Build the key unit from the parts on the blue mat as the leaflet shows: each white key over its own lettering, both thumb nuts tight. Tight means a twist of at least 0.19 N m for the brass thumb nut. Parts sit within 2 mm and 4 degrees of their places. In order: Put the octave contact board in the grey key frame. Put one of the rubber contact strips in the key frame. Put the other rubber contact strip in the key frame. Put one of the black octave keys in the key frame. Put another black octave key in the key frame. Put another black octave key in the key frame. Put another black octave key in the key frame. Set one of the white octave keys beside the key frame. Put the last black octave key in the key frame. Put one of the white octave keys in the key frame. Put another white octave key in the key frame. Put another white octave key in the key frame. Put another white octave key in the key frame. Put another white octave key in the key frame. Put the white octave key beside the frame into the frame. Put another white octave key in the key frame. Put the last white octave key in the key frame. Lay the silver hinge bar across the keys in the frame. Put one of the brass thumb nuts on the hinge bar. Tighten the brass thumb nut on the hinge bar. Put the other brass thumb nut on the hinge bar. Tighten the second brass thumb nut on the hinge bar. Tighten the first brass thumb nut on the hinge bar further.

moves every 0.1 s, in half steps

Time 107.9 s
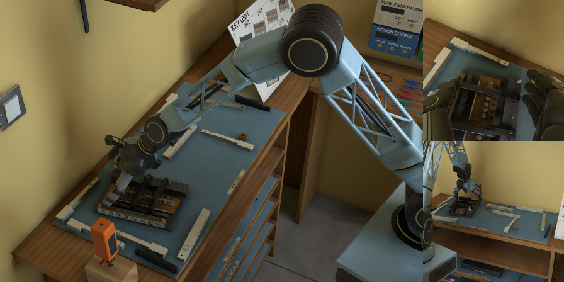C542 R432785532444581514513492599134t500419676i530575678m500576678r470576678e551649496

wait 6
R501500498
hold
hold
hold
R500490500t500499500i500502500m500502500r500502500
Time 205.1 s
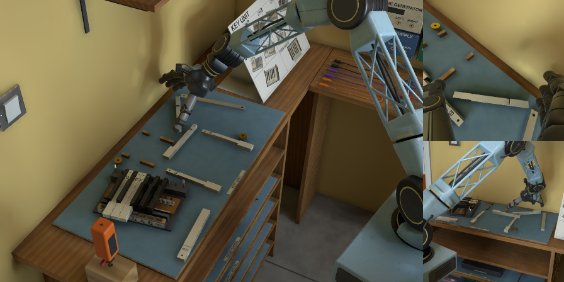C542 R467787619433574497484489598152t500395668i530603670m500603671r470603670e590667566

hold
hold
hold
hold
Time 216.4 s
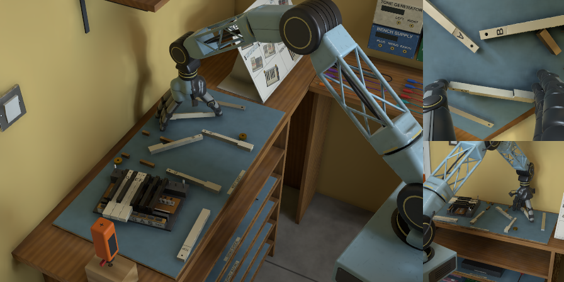C542 R481796615499600506402500479152t500398671i530594677m500591678r470600674e559669546

Rt500499499i500501499m500501499r500500499
Rt500499499i500502499m500502499r500501499
Rt500499499r500502499
Rt500496497i500504498m500504498r500504498
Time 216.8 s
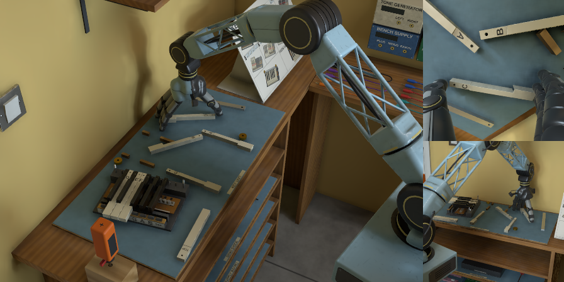C542 R481796615499600506402501479152t500397670i530595676m500592678r470600673e559669546

Rt500494496i500508495m500510494r500505497
Rt500496497i500508494m500510493r500503498
Rt500499499r500501499
Rt500501501
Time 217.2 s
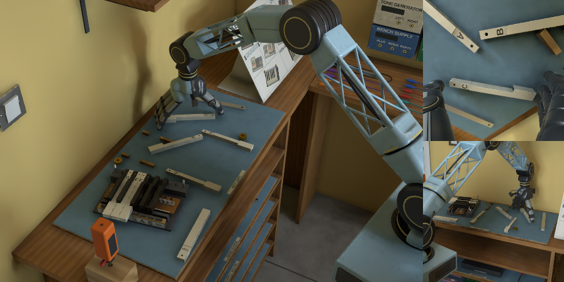C542 R481796615499600506402501479152t500394667i530603670m500602671r470603671e559669546

Ri500501499
Rt500501501
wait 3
Re512500513
Re523502525
Re529504531
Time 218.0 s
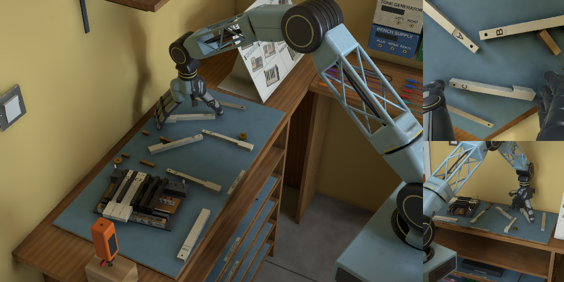C542 R481796615499600507402501479152t500394668i530603670m500603670r470603671e561669548

Re528506529
Re526508531
Re528508532
Re528510532
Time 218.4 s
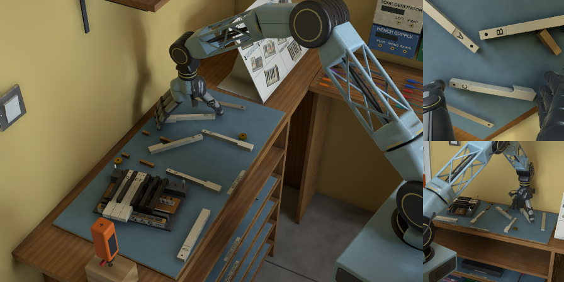C542 R481796615499600507402501479152t500395668i530603670m500603670r470603671e566671554

Re528512532
R498500499e528514532
Re528514532
Re528516532
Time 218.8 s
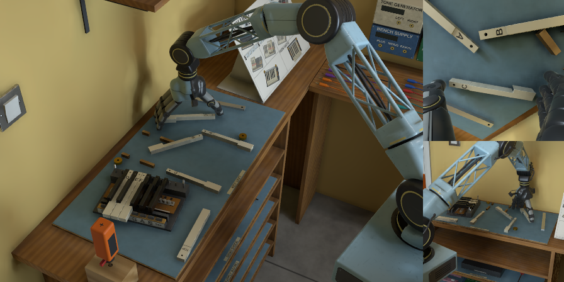C542 R481796615499600507402501479152t500395668i530603670m500603670r470603671e571674560

Re528518532
Re528518529
Re526520531
R500498500e528522532
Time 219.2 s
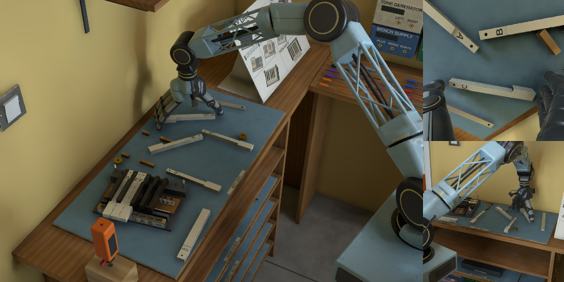C542 R481796615499600506402501479152t500395668i530603670m500603670r470603671e577677566

Re528524532
Re526526531
Re526528531
Re525532532
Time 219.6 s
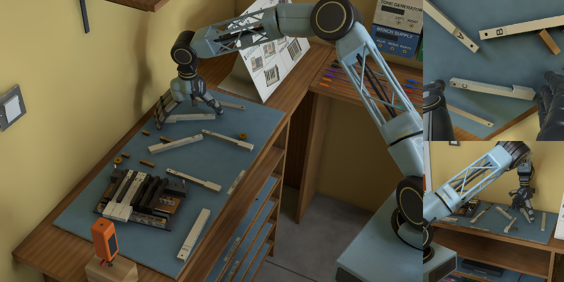C542 R481796615499600506402501479152t500395668i530603670m500603670r470603671e582682573

Re526532531
Re525534529
Re525536529
Re522540530
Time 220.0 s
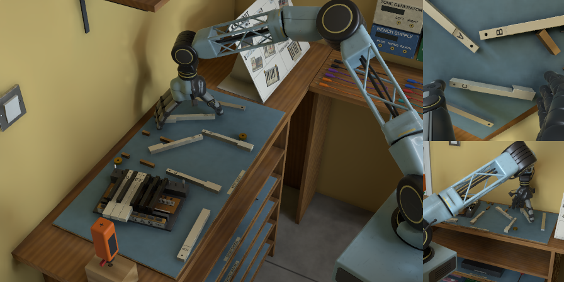C542 R481796615499600506402501479152t500395668i530603670m500603670r470603671e586689579

Re523540528
R499500502502500501500e522542527
Re522548530
Re520552528
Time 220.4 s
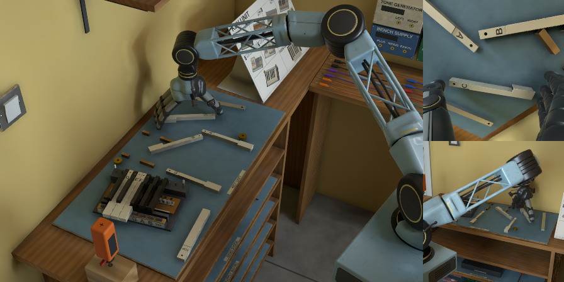C542 R481796615499600507402500479152t500395668i530603670m500603670r470603671e591698584

Re516548524
R500500497e514550523
Re513552522
Re511554520
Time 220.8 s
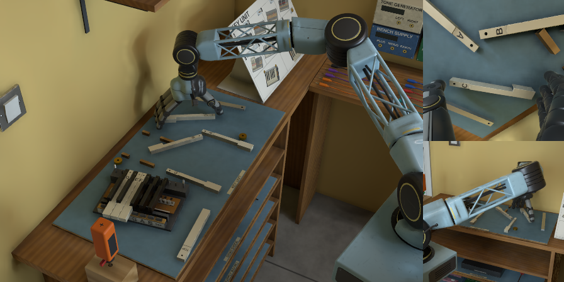C542 R481796615499600507402500479152t500395668i530603670m500603670r470603671e594707589

R500500500e508556518
Re507556517
Re505560515
R500498500e505554512
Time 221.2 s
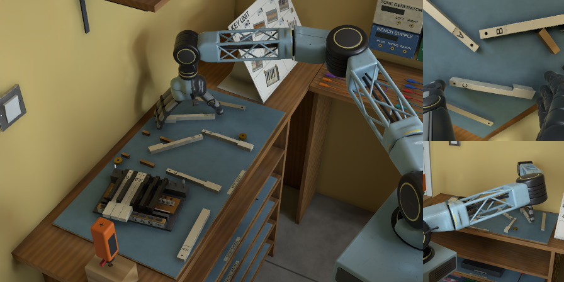C542 R481796615499600506402500479152t500395668i530603670m500603670r470603671e596719592

R500488500e500528506
R500470500e498494499
R498448499500502500500e497474495
R498432499502506501500e498464493
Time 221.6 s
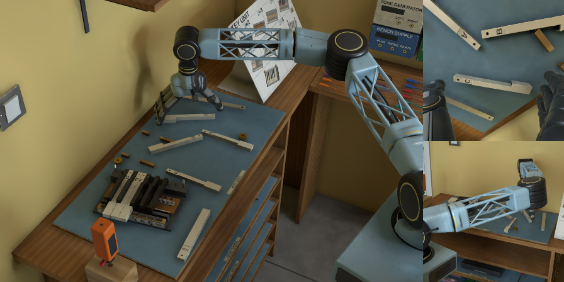C542 R481790615499600507402500479152t500395668i530603670m500603670r470603671e596720593

R500428500504518501500e498456490
R500432500509530502500e499454489
R497454500512546505500e501460490
R497474500515558507500e502466491
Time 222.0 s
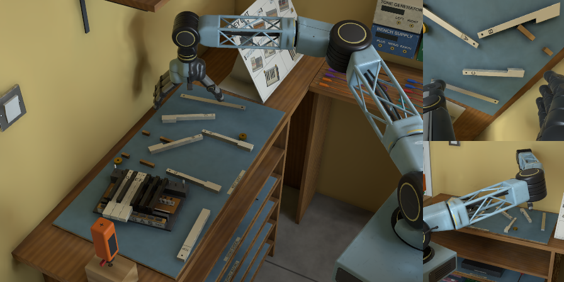C542 R481778615499599512400499499152t500395668i530603670m500603670r470603671e596712591

R499492502518566513500e505470494
R499496502519570514500e504474493
R500500503518572519500
R497498500519572521500e501476493
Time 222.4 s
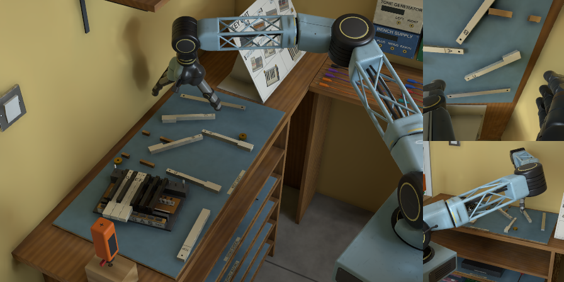C542 R480776616498597525411487545152t500395668i530603670m500603670r470603671e597706589

R500500500520572523500
R497500500519570527500e500482494
R497500500519568530500
R499500502518568531500e498492496
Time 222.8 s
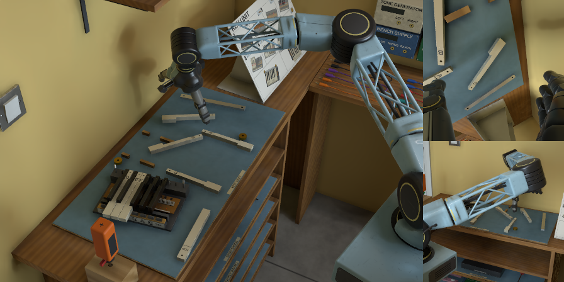C542 R480776616498593538442468575152t500395668i530603670m500603670r470603671e597702588

R499500502519566533500e496500499
R499502502520566535500e499540513
R500500503520566538500e497570521
R499502502519564543500e497564519
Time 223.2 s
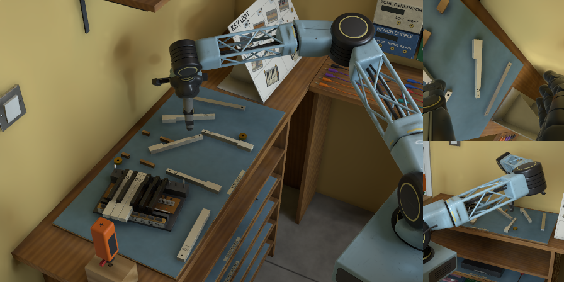C542 R480776617498585552497448585152t500395668i530603670m500603670r470603671e596708590

R497502503520564544500
R497500500520562547500e490518502
R497500500521562550500
R499502502518560553500e492528503
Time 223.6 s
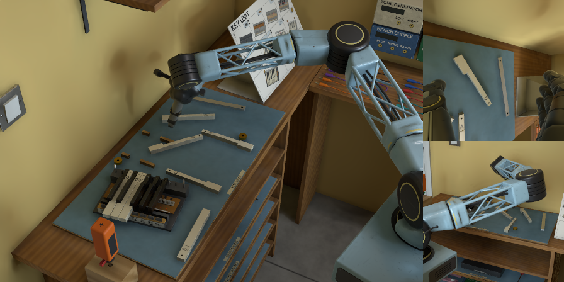C542 R479776618498576565550445567152t500395668i530603670m500603670r470603671e595714591

R499502504520558557500
R497502503520556560500e490538505
R499502502518546550500
R498506499511530533500e490544505
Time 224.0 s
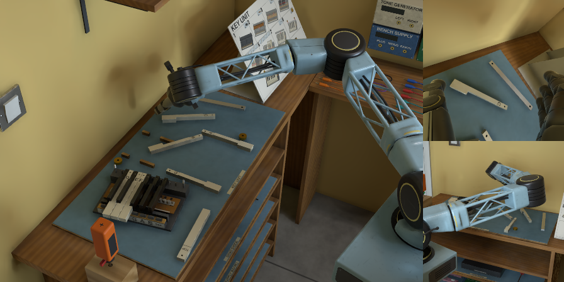C542 R479776619497566575587465534152t500395668i530603670m500603670r470603671e593720592

R499506502509518521500e493566508
R499508502507514517500e492602509
R499508502507514517500e492622506
R500514503507514517500
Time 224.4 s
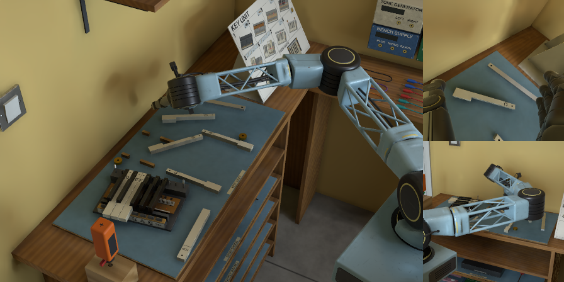C542 R479777619497562578595476522152t500395668i530603670m500603670r470603671e592738594

R500528503508514518500e492628493
R502536501508514518500e489640485
R502544501505510512500e493622483
R502534501505506507500e499568489
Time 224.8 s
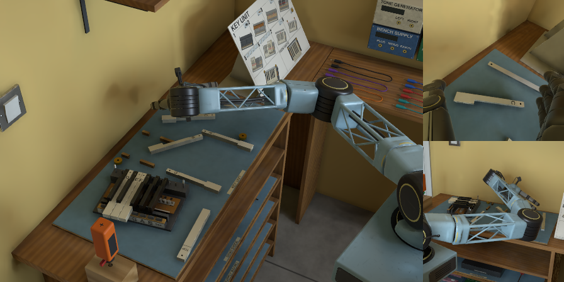C542 R479784619497560580598487513152t500395668i530603670m500603670r470603671e591762592

R502520501e500528494
hold
hold
hold
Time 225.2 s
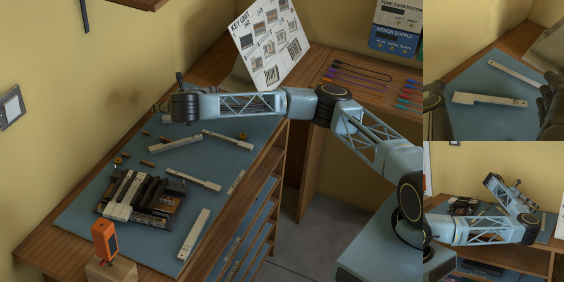C542 R479786619498558581599488512152t500395668i530603670m500603670r470603671e591766591

hold
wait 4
R503508497
R505518497499500502500e504518498
R507532498e507534495
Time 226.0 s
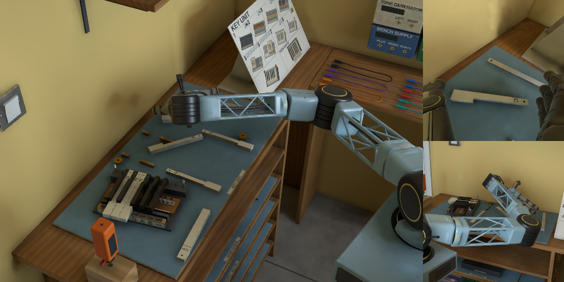C542 R479789619497559581599488512152t500395668i530603670m500603670r470603671e591767591

R504540501497500500500e505536494
R503536500e502528494
R501528498e501520496
hold
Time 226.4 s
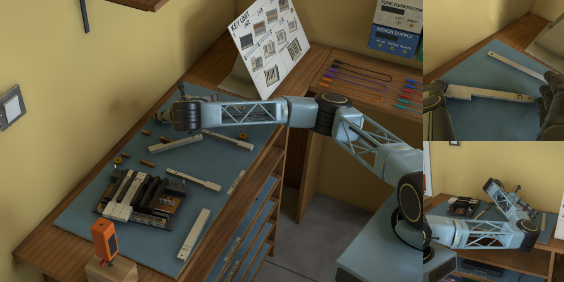C542 R480795619498560580599488512152t500395668i530603670m500603670r470603671e592773590

R500504500
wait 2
Rt500505503i500497502m500498502r500494503
R500500500t500507504i500496503m500496503r500493504
Ri500496503m500495503
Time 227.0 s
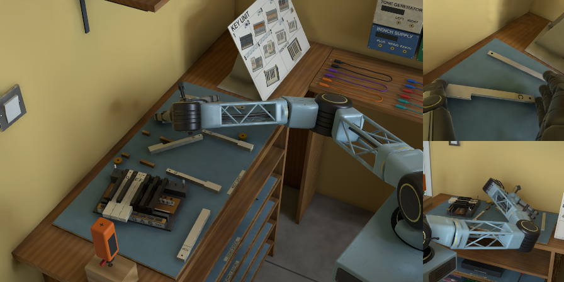C542 R480795619497559580599488512152t500397670i530601671m500601672r470600673e593773590

Rt500499500i500496503m500494503r500501500
Rt500499500i500499500m500499500r500499500
Rt500503501i500499500m500499500r500497501
Rt500505502
Rt500506503i500498501m500498501r500496502
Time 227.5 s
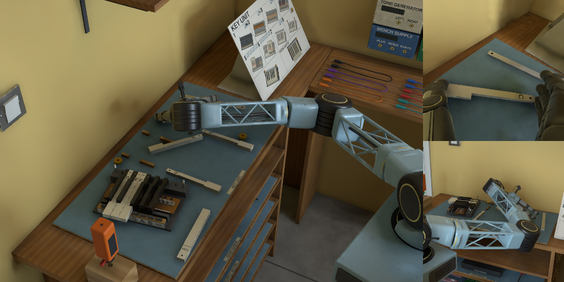C542 R480796619497560580599488512152t500400671i530598673m500596674r470600672e593773590

Rr500495503
Rt500503502
Rr500494503
R500498500
R500490500
R498476499
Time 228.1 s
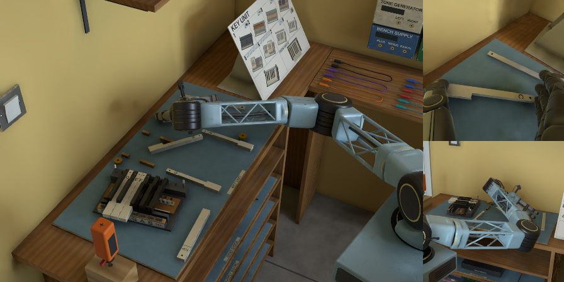C542 R480794619497560580599488512152t500399671i530597674m500596674r470599673e592773590

R495454490498498499500
R489436480497494497500e489440509
R480428462494486498500e489434509
R472430447491480498500e483444504
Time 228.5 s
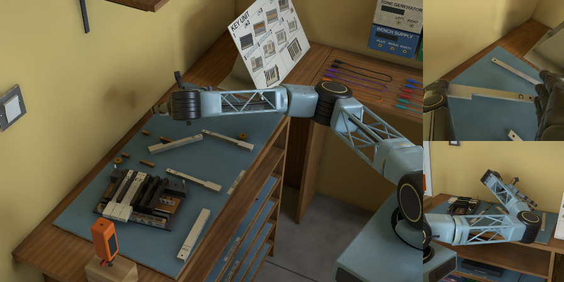C542 R477782614493561579597487519152t500399671i530597674m500596674r470599673e591763591

R461450426488474495500e477472496
R451468410488468495500e472484492
R443486395488462495500e472500489
R440492389487458497500e471502488
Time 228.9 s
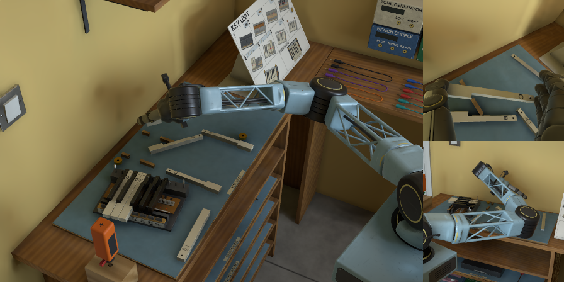C542 R467776595478568570590486541152t500399671i530597674m500596674r470599673e585759590

R438498385489456498500e468504485
R436498384492454501500e472506486
R437500384496454502500e469510484
R437502384497454503500e469510484
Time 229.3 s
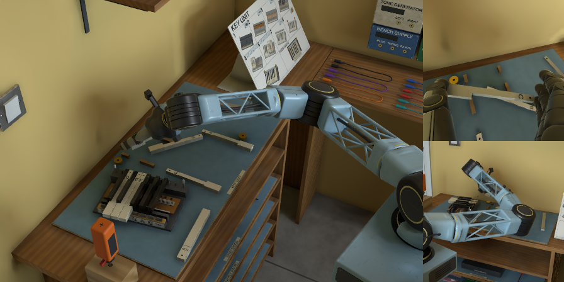C542 R453776572459571557573488567152t500399671i530597674m500596674r470599673e579760587

R437502384499454504500e473514485
R438502385501454508500e472510484
R438502385502454510500e475514483
R438504385506456511500e475516483
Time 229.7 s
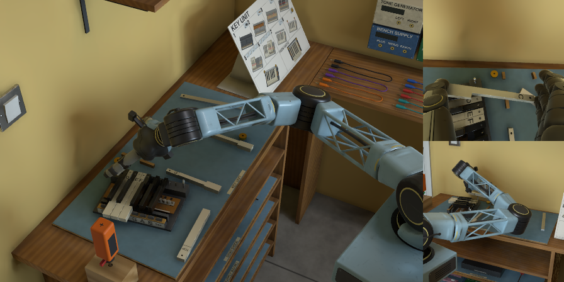C542 R442777551443569544553490584152t500399671i530597674m500596674r470599673e573762584

R441502394508458512500e472512481
R446504403508464512500e476512485
R456510422506470511500e483518486
R467514437505476510500
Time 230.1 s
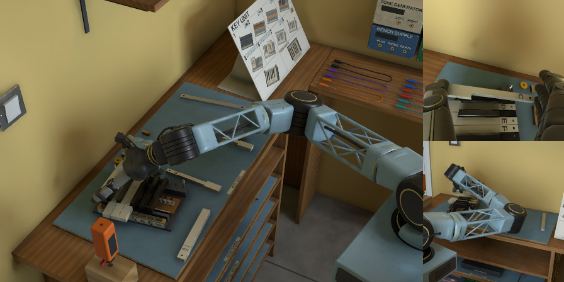C542 R430777531429562532532488594152t500399671i530597674m500596674r470599673e567764580

R477516459503484508500
R487516475503490505500
R494510489502494504500
R498502496
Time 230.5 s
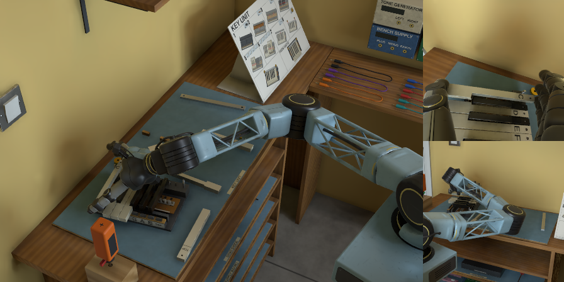C542 R427780525424559527524487596152t500399671i530597674m500596674r470599673e566766579

hold
hold
R500504500
R500508500
R500516500
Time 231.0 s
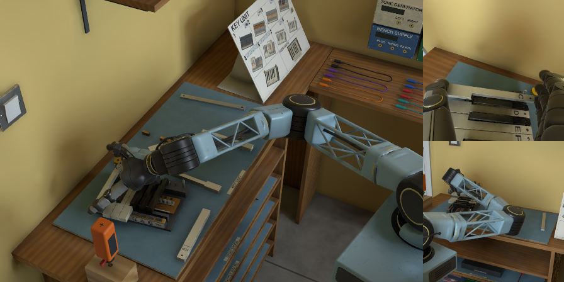C542 R427781525423559527524487596152t500399671i530597674m500596674r470599673e566766579

R502522501
R502526501
R500526500
R500520500
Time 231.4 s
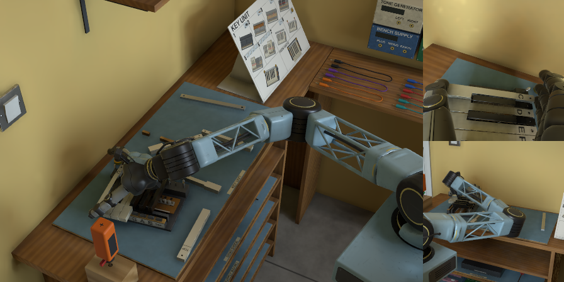C542 R427785525424559527524487596152t500399671i530597674m500596674r470599673e567769579

R500512500
R500506500
hold
hold
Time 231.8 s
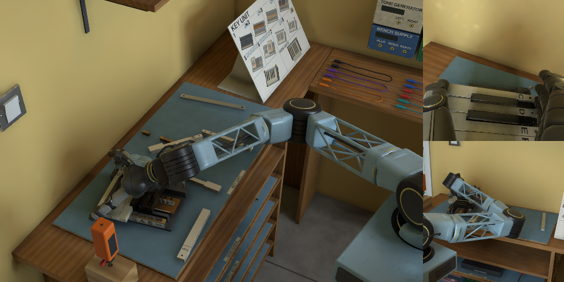C542 R427787525423558527524487596152t500399671i530597674m500596674r470599673e567770578

hold
Rt500502501r500495502
Rt500501500r500498501
Rt500499500r500501500
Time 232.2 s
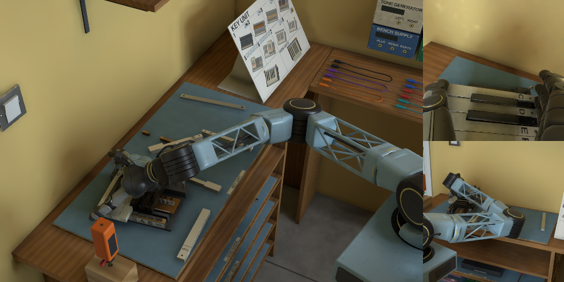C542 R427787525423558527524487596152t500399671i530597674m500596674r470599673e567770578

Ri500501499m500501499r500501499
Rt500499499i500502499m500502499r500501499
Rt500499499r500501499
Rt500497498i500503498m500503498r500503498
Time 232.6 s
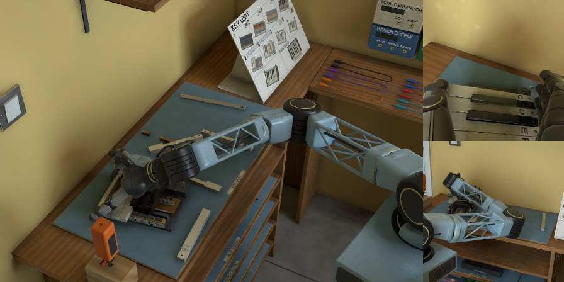C542 R427787525423558527524487596152t500398670i530598673m500597674r470601672e567770578

Rt500497498i500503498m500503498
Ri500503498m500504498
Ri500503499
Ri500502499m500503499
Rm500502499
Rr500499500
hold
Ri500501500
